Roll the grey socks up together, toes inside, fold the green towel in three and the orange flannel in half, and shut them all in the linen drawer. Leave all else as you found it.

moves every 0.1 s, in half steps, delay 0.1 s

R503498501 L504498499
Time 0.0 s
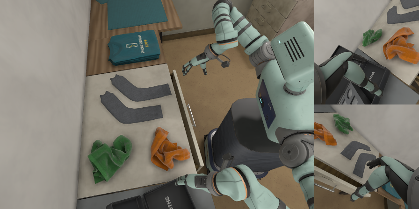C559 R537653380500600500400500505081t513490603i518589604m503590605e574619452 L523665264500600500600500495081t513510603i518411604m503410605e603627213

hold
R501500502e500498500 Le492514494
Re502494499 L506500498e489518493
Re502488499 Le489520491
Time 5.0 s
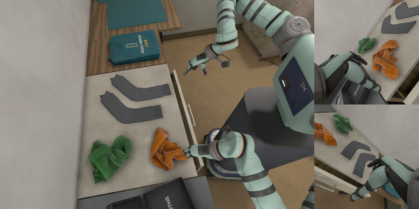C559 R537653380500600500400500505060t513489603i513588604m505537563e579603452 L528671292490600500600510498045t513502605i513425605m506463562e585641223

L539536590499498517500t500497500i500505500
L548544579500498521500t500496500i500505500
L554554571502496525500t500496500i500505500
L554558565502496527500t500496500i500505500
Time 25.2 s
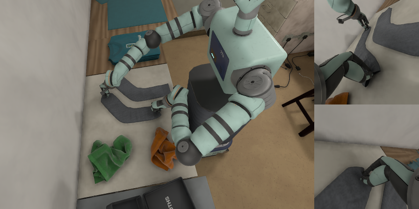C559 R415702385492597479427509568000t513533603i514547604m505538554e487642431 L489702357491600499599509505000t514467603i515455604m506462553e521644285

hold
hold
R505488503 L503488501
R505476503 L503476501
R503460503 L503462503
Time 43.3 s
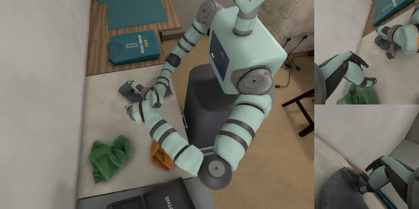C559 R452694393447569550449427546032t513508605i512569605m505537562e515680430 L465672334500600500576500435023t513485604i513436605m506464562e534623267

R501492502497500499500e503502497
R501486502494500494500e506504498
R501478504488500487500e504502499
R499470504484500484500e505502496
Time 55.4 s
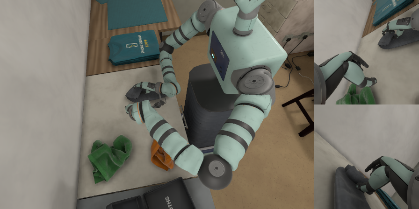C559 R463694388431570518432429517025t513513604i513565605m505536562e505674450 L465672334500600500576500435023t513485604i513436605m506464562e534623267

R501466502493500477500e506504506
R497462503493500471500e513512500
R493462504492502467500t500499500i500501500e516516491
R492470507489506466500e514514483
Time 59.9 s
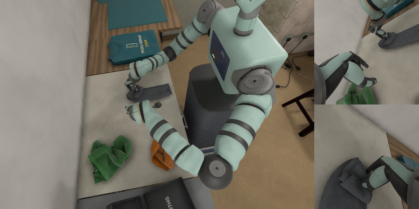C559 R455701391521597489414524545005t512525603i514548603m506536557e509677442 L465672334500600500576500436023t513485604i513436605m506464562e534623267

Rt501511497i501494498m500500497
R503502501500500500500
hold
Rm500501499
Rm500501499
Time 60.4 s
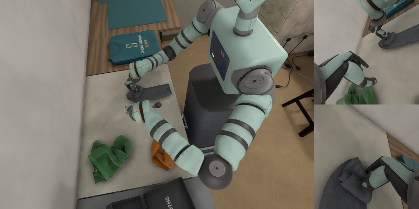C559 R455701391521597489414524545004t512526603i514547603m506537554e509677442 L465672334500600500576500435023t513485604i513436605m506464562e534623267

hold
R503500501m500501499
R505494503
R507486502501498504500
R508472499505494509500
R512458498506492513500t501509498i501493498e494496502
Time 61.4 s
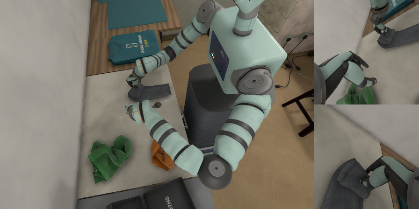C559 R458690391508600496408509538002t512528603i514548604m506538553e510678442 L465672334500600500576500435023t513485604i513436605m506464562e534623267

R530476497512480530500
R530480497510480530500
R530486497508480531500
R533494498506482532500
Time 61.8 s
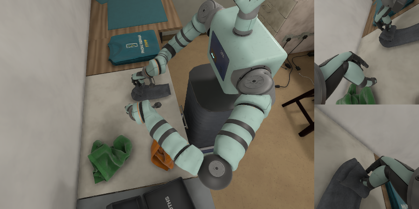C559 R464685390484599504404484524002t512529603i514548604m506538553e509677449 L465672334500600500576500435023t513485604i513436605m506464562e534623267

R533500498505482530500e482474543
R533506498505480530500e479470540
R535512497502480533500e482472535
R535518497502480533500e484478528
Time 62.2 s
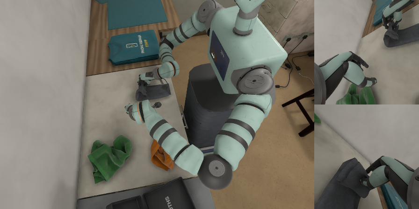C559 R470685389460591504409460509001t513529603i513548604m506538553e506672458 L465672334500600500576500435023t513485604i513436605m506464562e534622267

R533522498500480532500t501509497e486478521
R533526498499482530500e490484516
R531528499498484528500e499494511
R527528500497484524500e502500508
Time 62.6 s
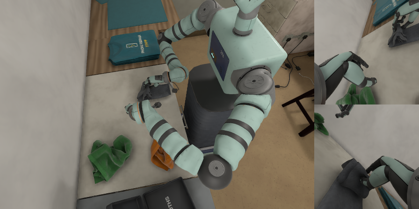C559 R477690388438579497422438496001t513530603i513549604m506538553e503668463 L465672334500600500576500435023t513485604i513436605m506464562e534623267

R519520500497488518500e504502505
R511512501499494511500e505504503
Rt501502500i501497499m500500502
Rt500490502i500509501m500499505
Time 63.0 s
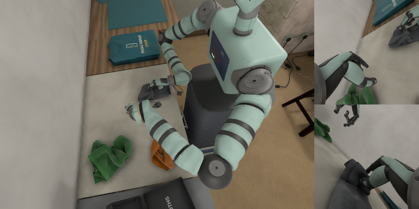C559 R480695388428569490432427491001t513530603i513549604m506538553e504669464 L465672334500600500576500435023t513485604i513436605m506464562e534623267

R503498501500500500500t499482502i499518501m500497507
Rt499481501i499519501m499499507
Rt500488500i500512500m499500505
Ri500504500m500501503
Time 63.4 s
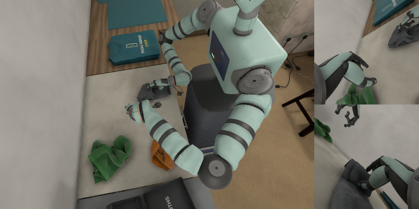C559 R481695388428569490432427490021t512516605i513563606m506536559e505669464 L465672334500600500576500435023t513485604i513436605m506464562e534623267

hold
hold
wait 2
R502496499
hold
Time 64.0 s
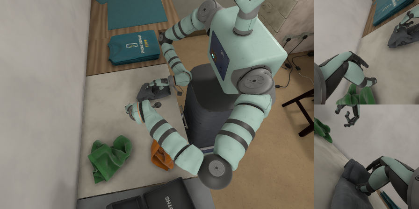C559 R481695388428569490432427490029t513511604i513568606m506537562e505669464 L465672334500600500576500435023t513485604i513436605m506464562e534623267

R501494502
R501492502
hold
R503494501
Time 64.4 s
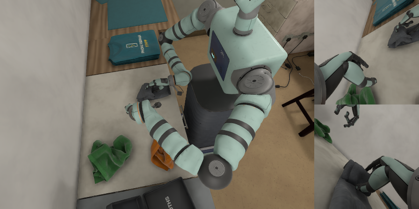C559 R480694387428569490432427490029t513511604i513568606m506537562e505669464 L465672334500600500576500435023t513485604i513436605m506464562e534623267

R503494501
R503494501
R503494501
R501494502
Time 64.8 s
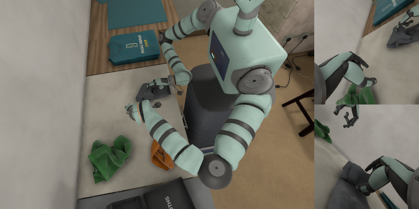C559 R481694387428569490432427490029t513511604i513568606m506537562e505669464 L465672334500600500576500435023t513485604i513436605m506464562e534623267

hold
R503496501
R503492501501500497500
R500484500501500491500
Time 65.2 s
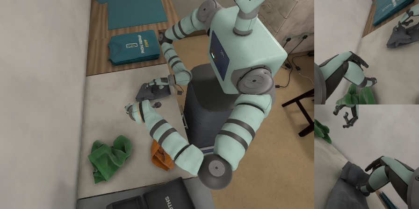C559 R481693388428569490432428490029t513511604i513568606m506537562e505669464 L465672334500600500576500435023t513485604i513436605m506464562e534623267

R500474500501500483500
R498466501503500476500
R496464501504502472500e492490501
R494464500505504469500
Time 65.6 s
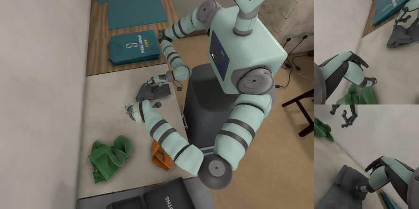C559 R480688387439579492422439489029t513511604i513568606m506537562e504668465 L465672334500600500576500435023t513485604i513436605m506464562e534623267

R489470499504506467500
R487482500502508468500
R483492499502512468500e507518477
R479498500502514468500e507520470
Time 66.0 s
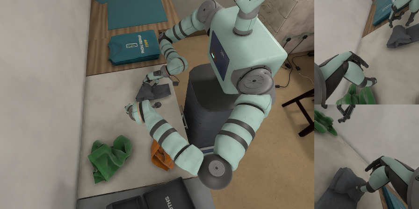C559 R478684387461592497408461492029t513511604i513567606m506537562e504670463 L465672334500600500576500435023t513485604i513436605m506464562e534623267

R479502498500514468500e511520467
R479504498500516468500e511520463
R479502500499516469500
R479504500499516469500
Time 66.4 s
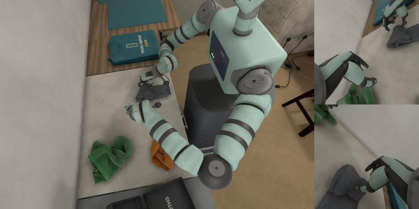C559 R473685387485599501401485503029t513511604i513567606m506537562e507674456 L465672334500600500576500435023t513485604i513436605m506464562e534623267

R477504501499516469500
R477504501497516470500e506508458
R482504502496512474500e497498471
R486500502495510478500e477478495
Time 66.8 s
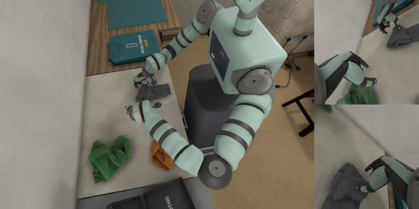C559 R469687387510599499402510515029t513511604i513567606m506537562e510678446 L465672334500600500576500435023t513485604i513436605m506464562e534623267

R490498503497508484500e468470510
R495498504499506490500e476476510
hold
hold
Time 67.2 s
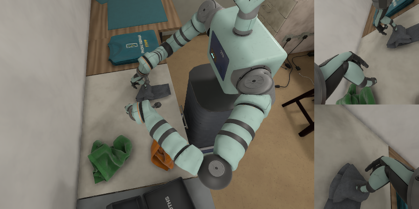C559 R467687387521598496404521520029t513511604i513567606m506537562e505673446 L465672334500600500576500435023t513485604i513436605m506464562e534623267

hold
R503496501
hold
R503502501e499500503
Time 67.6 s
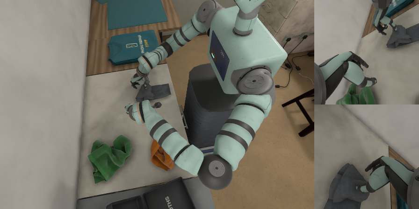C559 R467687387521598496404521520029t513511604i513567606m506537562e505673446 L465672334500600500576500435023t513485604i513436605m506464562e534623267

R503510501e498500507
R501518502e501500510
R501526502e505504509
R501532502
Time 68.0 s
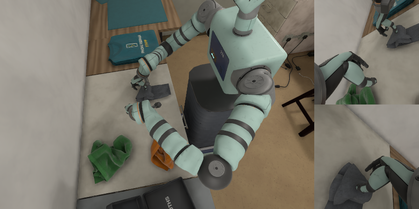C559 R467691387521598496404521520029t513511604i513567606m506537562e505673448 L465672334500600500576500435023t513485604i513436605m506464562e534623267

R503534501
R503530501
R503524501
R503516501
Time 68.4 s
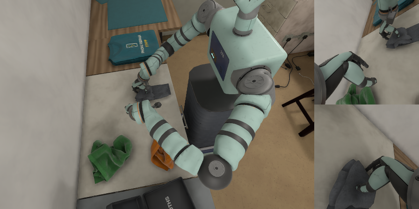C559 R467699387521598496404521520029t513511604i513567606m506537562e507675449 L465672334500600500576500435023t513485604i513436605m506464562e534623267

R503508501t500501500i500499500
R503504501
Rt501504500i500497500
R504502501t501505500i500496500
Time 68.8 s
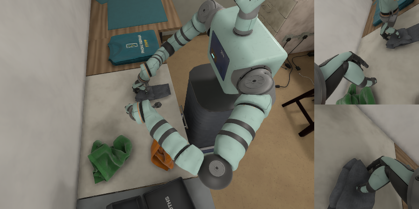C559 R467700387521598496404521520029t512510604i513567606m506537562e507676450 L465672334500600500576500435023t513485604i513436605m506464562e534623267

R506502500500500500500t501510499i501491499m500500498
R506502500499500498500t501516498i501486497m500500497
R506502500t502516498i501487497
Rt502515498i501490498m500500497
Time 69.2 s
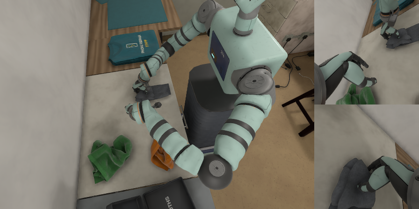C559 R467700386522597496405523520018t512516604i514556604m506537560e507676450 L465672334500600500576500435023t513485604i513436605m506464562e534623267

R505502503t502513498i501494499m500500497
R505502503500500500500t501512498i500495499
R505502503t501511498i500495499m500500497
R505502503t501511498
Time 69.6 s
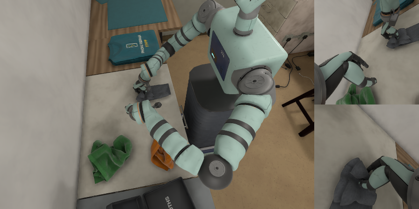C559 R468700386523597496405523519007t513523603i514549603m506537557e508676450 L465672334500600500576500435023t513485604i513436605m506464562e534623267

R504502501499502498500t501511497i500496499m500500498
R504502501t501511497i500496499m500500498
R505502503500500500500i501495499
R507502502t502510498m500501498
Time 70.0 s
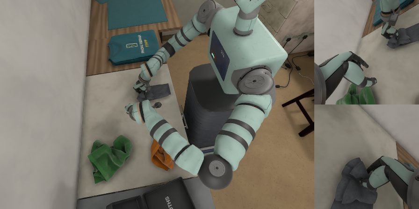C559 R469700386524597495405524520003t512527603i514547602m506537554e508676449 L465672334500600500576500435023t513485604i513436605m506464562e534623267

R505502503500500500500
R505502503t501510498
Ri500494498
Rt501510497
hold
Ri501493498
hold
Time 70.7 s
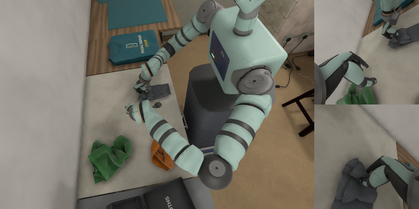C559 R469700386524597495405524520002t512528603i514547603m506538552e508677449 L465672334500600500576500435023t513485604i513436605m506464562e534623267

Rt501510497
hold
Rt501511497 L501496502
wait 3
Ri501492498
hold
R505496503501500502500
R507488502501498504500t502512497
R511476503502496508500i502491497
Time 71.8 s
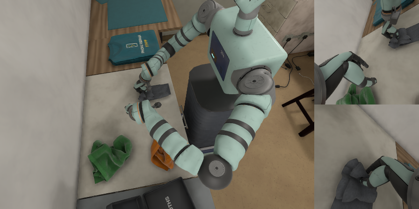C559 R469699386523597495405523520001t512529604i514547604m506538552e508677449 L465672334500600500576500435023t513485604i513436605m506464562e534623267

R516462503502496512500t502512496
R520454504503496516500t502512496i502490496
R525454505505494522500t501512496i501489496
R531458505504490526500
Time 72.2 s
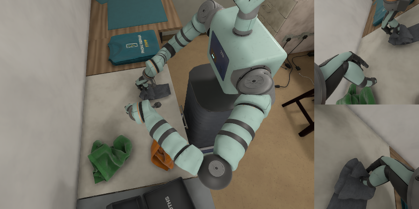C559 R472692387513599498402513517000t513530604i514547605m506538552e509677449 L465672334500600500576500435023t513485604i513436605m506464562e534623267

R533464506505490530500
R536472507504490532500
R538476509502490533500
R540484508504490532500t501512496e504500526
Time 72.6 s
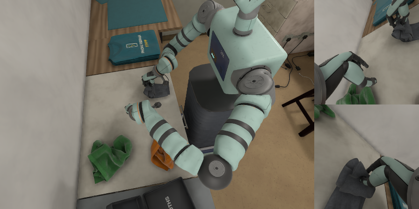C559 R479685388489599500401489509000t513530604i513548605m506538552e512679451 L465672334500600500576500435023t513485604i513436605m506464562e534623267

R540492508504488532500e503498529
R540500508502488533500e498492534
R541506510500490534500e496490535
R543512509500490534500i502488495e498490532
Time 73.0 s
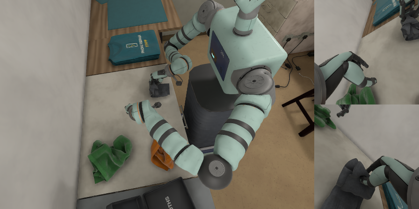C559 R487684389464593500407464500000t513531604i513548605m506538552e513679457 L465672334500600500576500435023t513485604i513436605m506464562e534623267

R543516509500490534500e500494527
R543522511498488534500e502496525
R542526512498488532500e505498523
R537528509496490528500e509502516 L501496502
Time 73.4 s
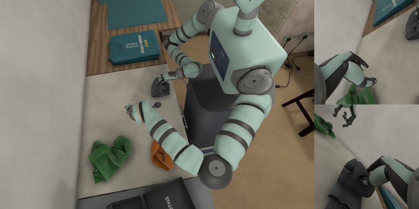C559 R495688391441580495420441493000t513531604i513548605m506538552e513678463 L465672334500600500576500435023t513485604i513436605m506464562e534623267

R532528507497492524500e512504511
R523520505497494518500e511504509 L501498496500496500500
R516512505497496511500e513504508 L501498491500492500500
Re530516516 L502498493
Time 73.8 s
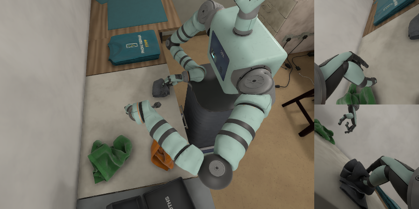C559 R501693393429569490431428491000t513531604i513548605m506538552e516679466 L465672333500600500578500437023t513485604i513436605m506464562e534623267

Re554528525
Re571532526
R503498501501500502500e583532524
Re595530520
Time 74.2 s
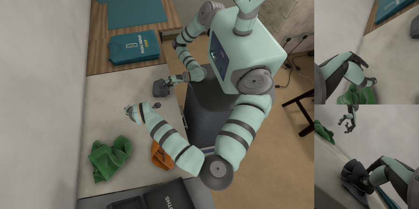C559 R501694393428569490432428491000t513531604i513548605m506538552e527684471 L465672333500600501579500438023t513485604i513436605m506464562e535622266

Re603528513
Re609526505
Re616520497
Re623514484
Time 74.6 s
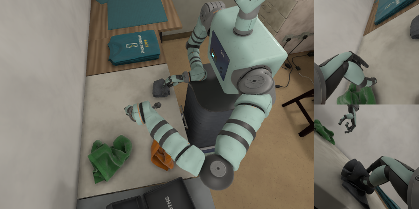C559 R501694393428569490432427490000t513531604i513548605m506538552e550691474 L465672333500600500579500438023t513485604i513436605m506464562e534622266

Rt501508498i501492497m500500501e593506483 L499498492501492502500
Rt500496500i500504500m500498503 L498500475501482502500
R500496500t500483501i499517501m500498506 L497500463501472502500
R500496500t500480501i499520501m499499509 L494500456501466502500
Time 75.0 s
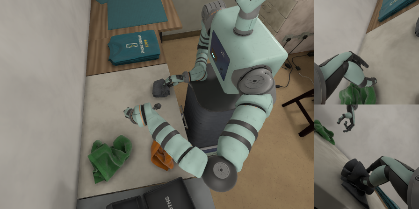C559 R501694393428568490432427490002t512529604i513550605m506537554e568693471 L464672329499600501584501446023t513485604i513436605m506464562e536622265

Rt500482500i499518500 L493500452501462504500
R503494501t500491500i500508500 L495500451501462504500
L497500451501462504500
R503494501 L495500451499464503500
